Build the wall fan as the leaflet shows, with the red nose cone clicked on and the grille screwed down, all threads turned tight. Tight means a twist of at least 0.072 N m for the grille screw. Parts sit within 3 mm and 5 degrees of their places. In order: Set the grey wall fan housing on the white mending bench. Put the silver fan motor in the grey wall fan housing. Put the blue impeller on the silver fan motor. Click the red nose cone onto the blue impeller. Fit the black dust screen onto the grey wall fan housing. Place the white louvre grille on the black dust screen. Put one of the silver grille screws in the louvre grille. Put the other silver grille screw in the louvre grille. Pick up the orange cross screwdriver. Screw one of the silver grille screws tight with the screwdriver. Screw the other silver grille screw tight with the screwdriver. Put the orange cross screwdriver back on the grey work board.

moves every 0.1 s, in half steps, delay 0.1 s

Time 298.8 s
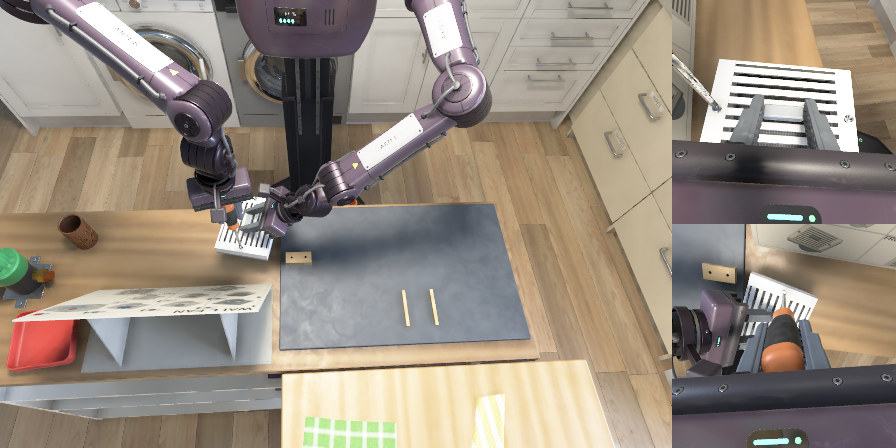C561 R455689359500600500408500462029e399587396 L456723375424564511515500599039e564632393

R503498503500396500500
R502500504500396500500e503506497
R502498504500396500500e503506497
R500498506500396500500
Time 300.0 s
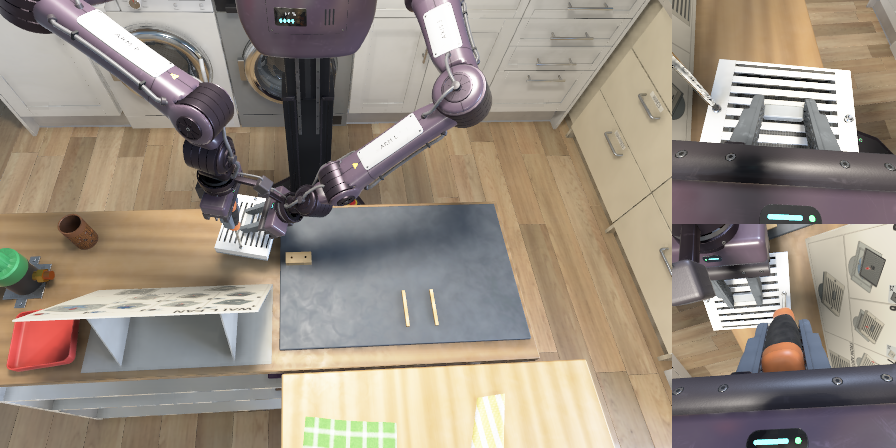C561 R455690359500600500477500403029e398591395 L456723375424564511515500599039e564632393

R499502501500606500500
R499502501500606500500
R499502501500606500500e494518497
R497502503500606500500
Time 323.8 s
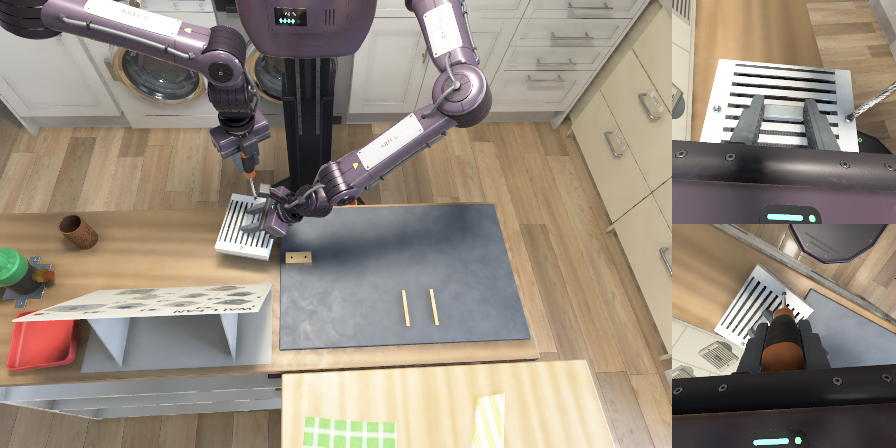C561 R460690393500600500582500557029e391596398 L456723375424564511514500599039e564632393

hold
R500496503
R500490503500494500500
R501490501500456500500
R500494500500416500500e504486501
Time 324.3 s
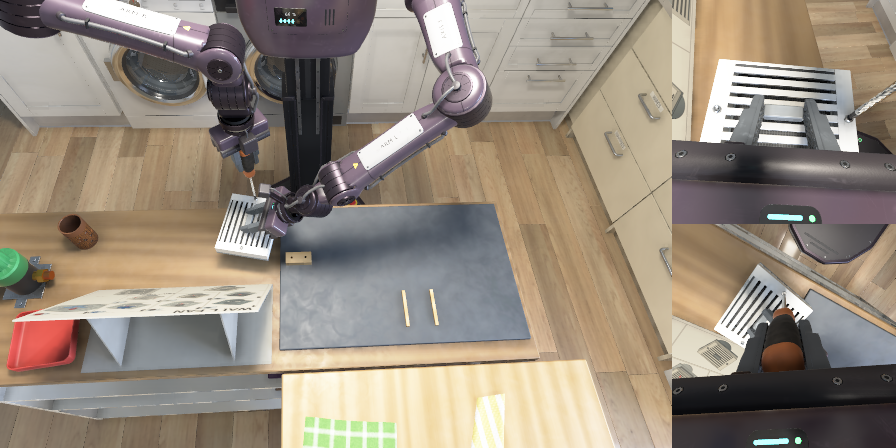C561 R460689393500600500578500563029e391596399 L456723375424564511514500599039e565632393

R500498500500400500500
R500498500500398500500
R500498500500398500500e506488500
R500498500500396500500
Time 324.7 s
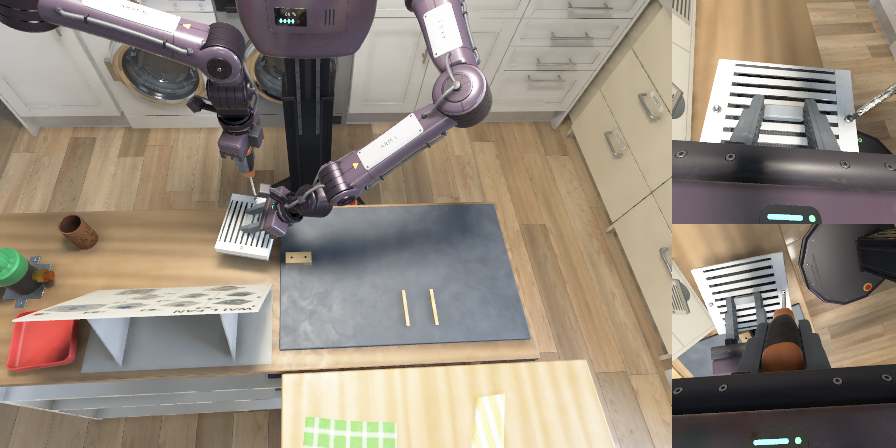C561 R460689393500600500503500600029e392592399 L456723375424564511514500599039e565632393

R500500500500396500500
R500500500499396499500e506488503
R503498500499396499500
R501498501500396500500
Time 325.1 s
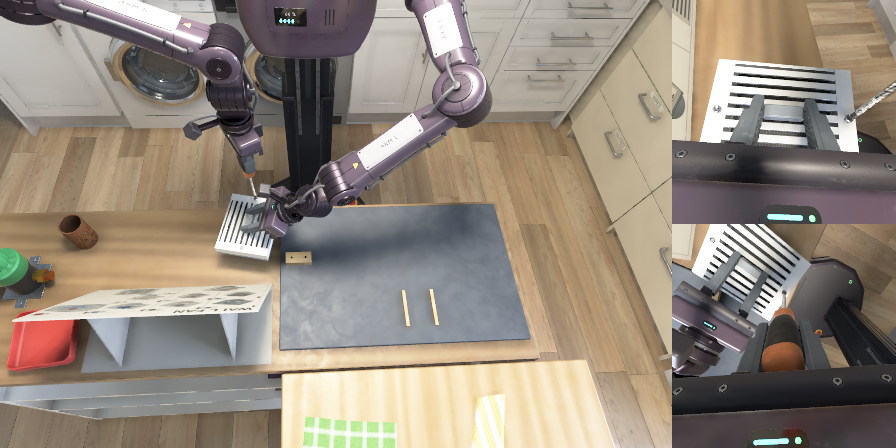C561 R460689393500600500431500572029e393590399 L456723375424564511514500599039e565632393

R501498501500396500500
R503498500500398500500e510486498
R503500503500398500500
R503498503500396500500
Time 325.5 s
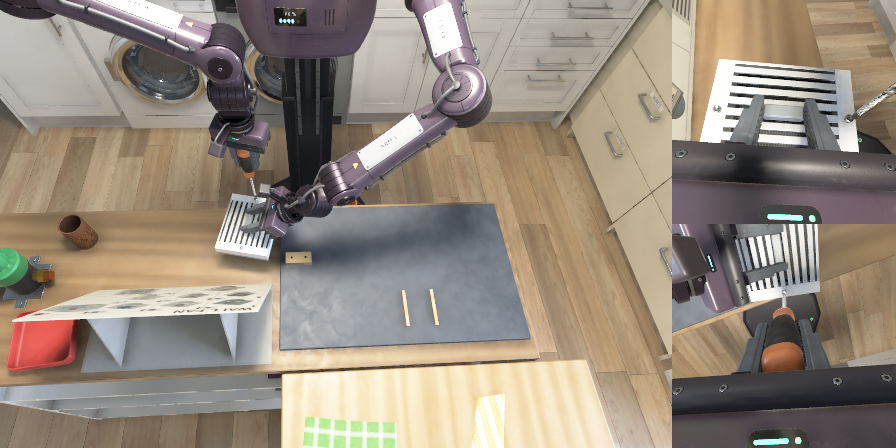C561 R460689392500600500401500511029e394588399 L456723375424564511514500599039e565632393

R503498503499396499500e510488501
R501498501499396499500
R500498503500396500500
R502500504500396500500e513482501
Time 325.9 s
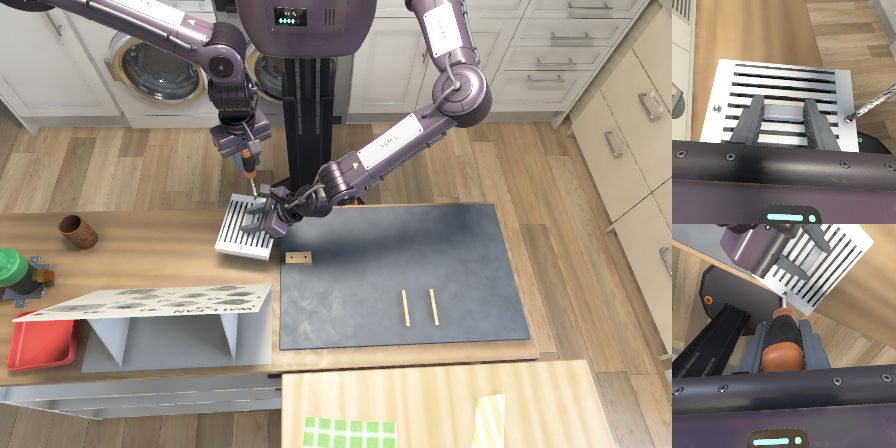C561 R460689392500600500423500436029e395585400 L456723375424564511514500599039e564632393

R502500504500396500500
R502498504500398500500
R500498503500398500500
R500498503500396500500
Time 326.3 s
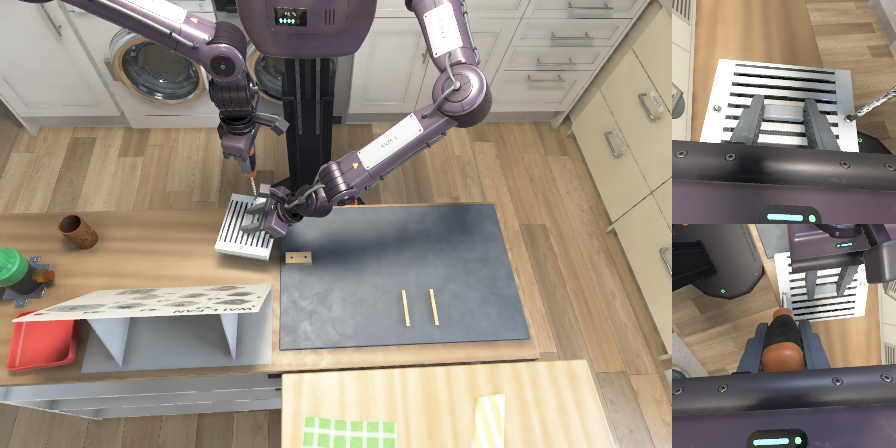C561 R461689393500600500491500400029e397582400 L456723375424564511514500599039e564632393

R499498504500396500500e499506499
R499500504500404500500
R499506504500440500500
R500512503500488500500
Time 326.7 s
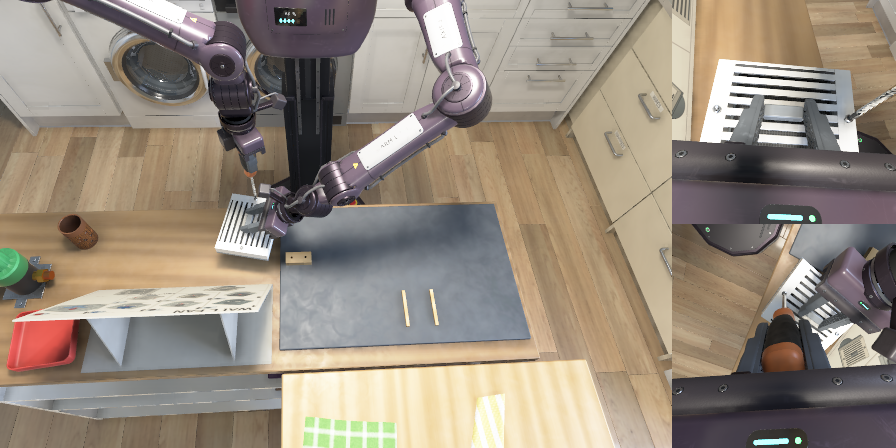C561 R460689393500600500562500422029e397582400 L456723375424564511514500599039e564632393

R501508501500542500500
R503502500500584500500
R500502500500600500500
R500502500500604500500e493516496
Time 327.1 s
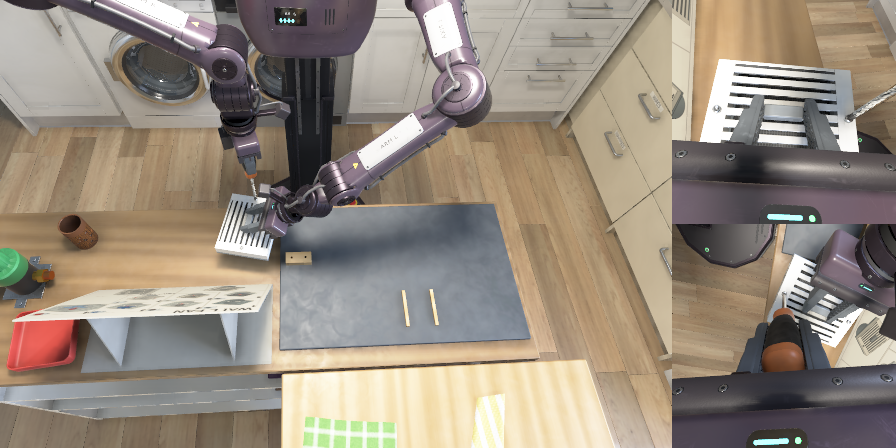C561 R461690393499600500516500401029e397585399 L456723375424564511514500599039e564632393

R500502500500606500500
R500502500500606500500e496516496
R499502501500606500500
R499502501499606499500e493514499
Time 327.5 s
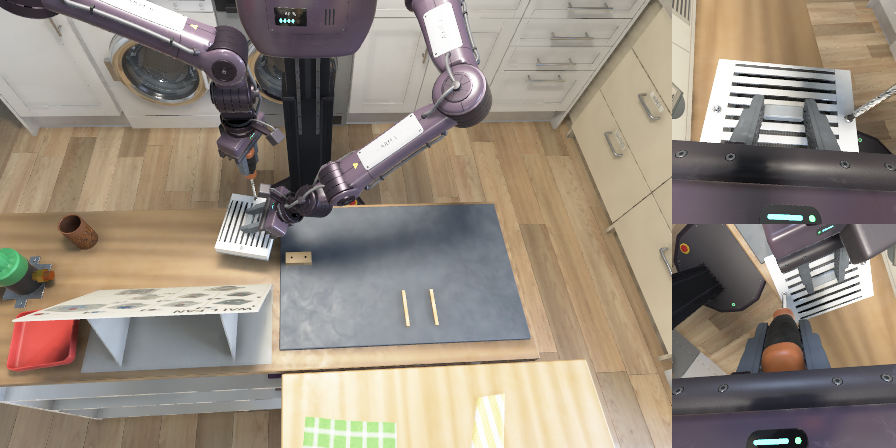C561 R461690393499600500440500420029e395588398 L456723375424564511514500599039e564632393

R499502501499606499500
R499502501500606500500
R499502501501604499500e494514500
R499502501501604499500e499500501
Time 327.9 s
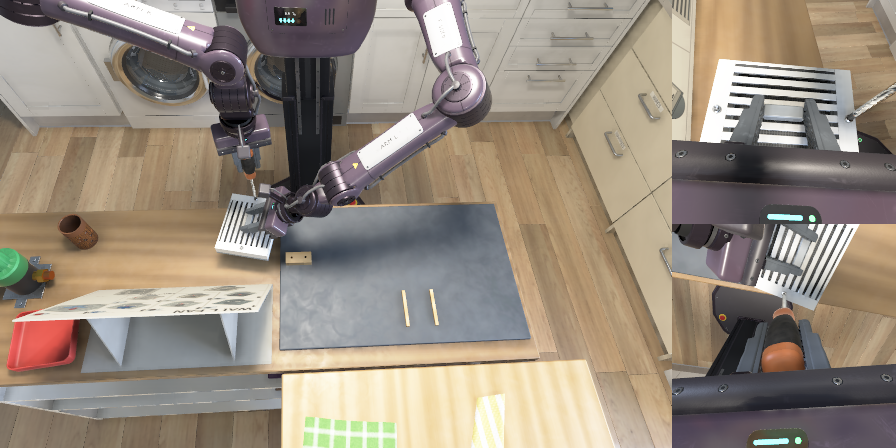C561 R460690392500600500401500487029e394591398 L456723375424564511514500599039e564632393

R500502503500606500500
R500502503500606500500
R499502504501606499500e493512502
R499502504500604497500
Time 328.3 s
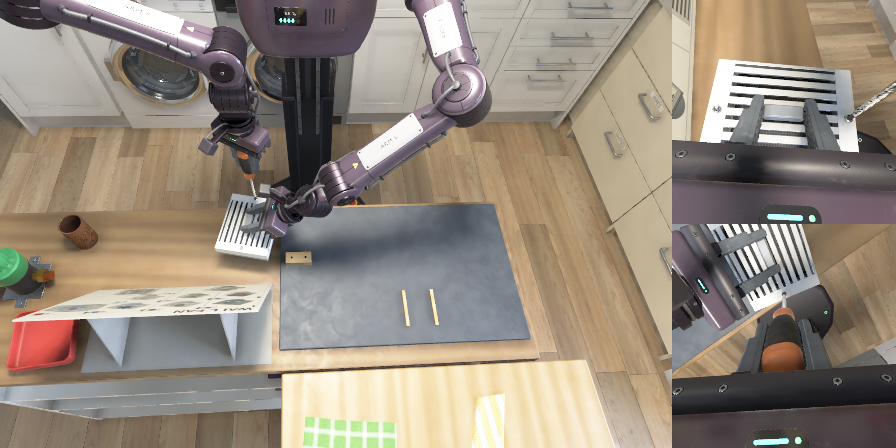C561 R460690392499600500421500562029e393592398 L456723375424564511515500599039e564632393

R499502504500604500500
R500502503500606500500e497514497
R500502503501606499500
R502502504500606500500
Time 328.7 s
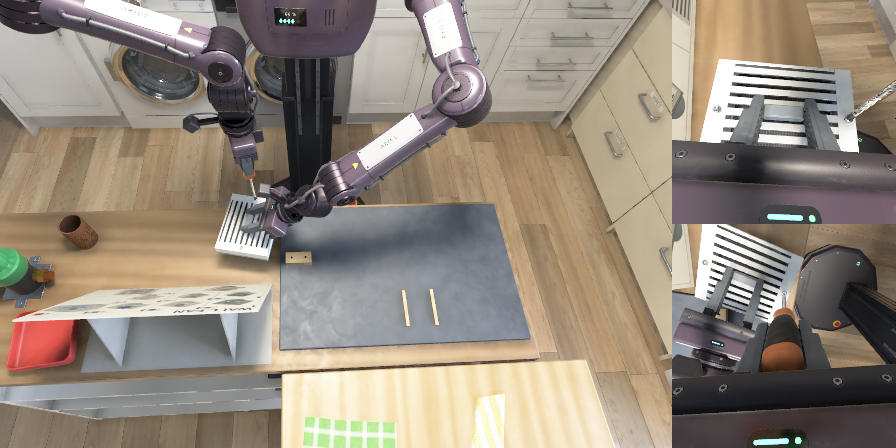C561 R459690393499600500479500598029e392594398 L456723375424564511515500599039e564632393

R502502504500606500500e497508497
R502502504499604499500e500500500
R502502504499604499500e500500500
R502502504500598500500
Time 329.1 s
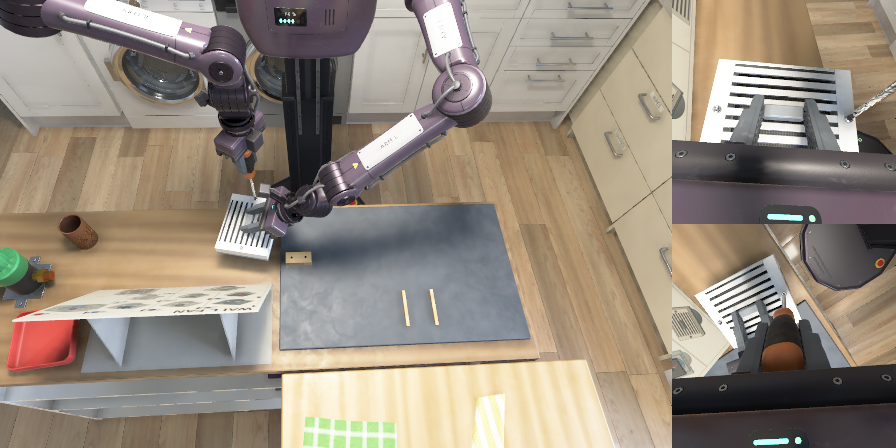C561 R460690393499600500563501577029e392595398 L456723375424564511515500599039e564632393

R501502501501562499500
hold
hold
R500502503499502499500
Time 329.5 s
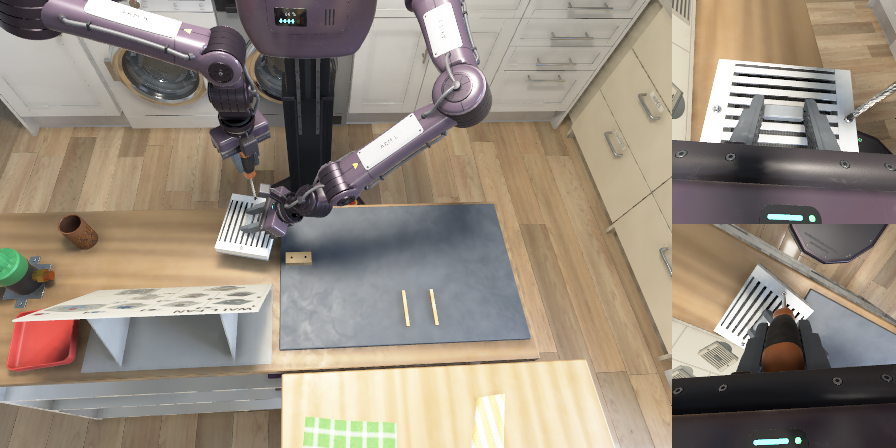C561 R460690393500600500582500558029e391596398 L456723375424564511515500599039e564632393

hold
hold
R501496501
R501490501500494500500
R501490501500456500500e504486501
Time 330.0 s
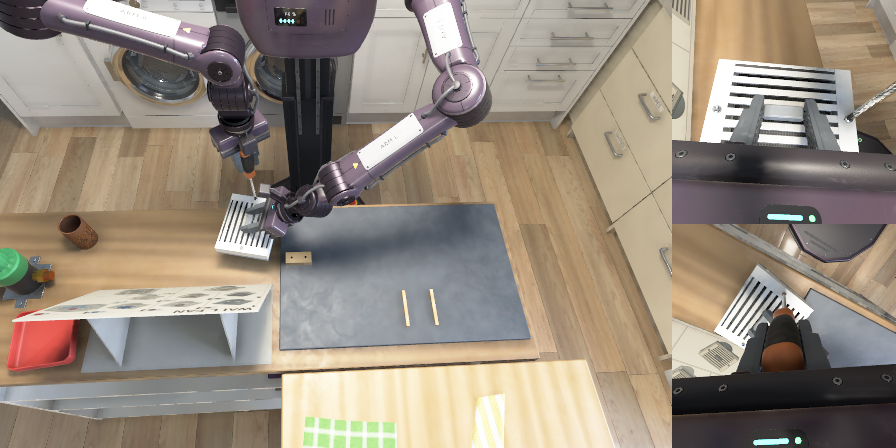C561 R460690393500600500582500558029e391596399 L456723375424564511514500599039e565632393

R500494500500416500500e504486501
R500498500500400500500
R500498500500398500500
R500498500499396501500e506486500
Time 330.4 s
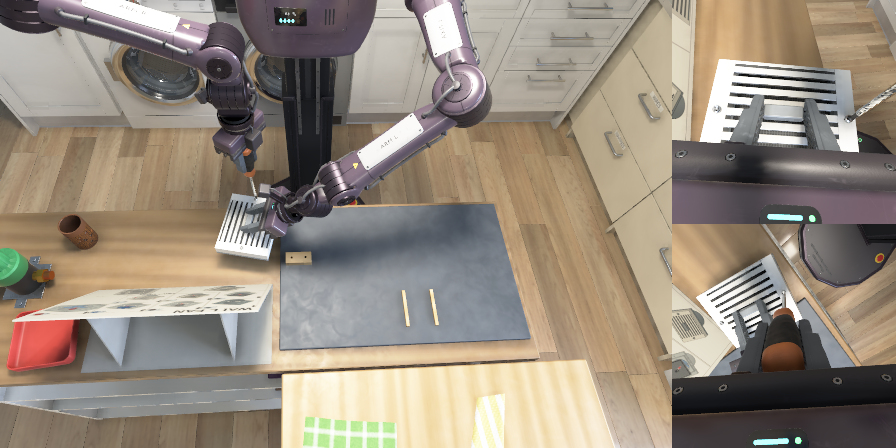C561 R460689393500600500533500595029e391594399 L456723375424564511514500599039e564632393

R500498500499396501500
R500498500500396500500
R501498499500398500500e506488500
R501500499500398500500
